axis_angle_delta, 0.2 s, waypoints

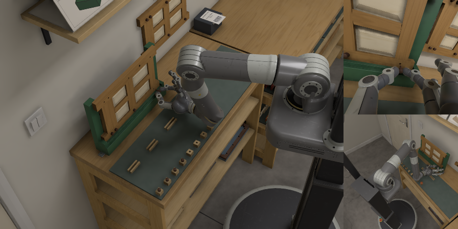R 661 -168 74, 93 -35 -13, -33 -93 19, 7, tips 0 -16 176, 30 95 176, 0 14 178, -30 94 176. Base. Camera 113 1133 1505, 24 -62 -75, -95 -31 -5

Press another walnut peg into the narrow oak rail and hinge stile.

position: 0.1 0.0 0.0; rotation: -0.14 0.97 -0.20 0.1; gripper: 0.0; thumb: 0.0 1.1 -0.4; index: 0.0 0.0 0.0; middle: 0.0 -1.6 -0.7; ring: 0.0 0.0 0.0
base: 0.0 0.0 0.0
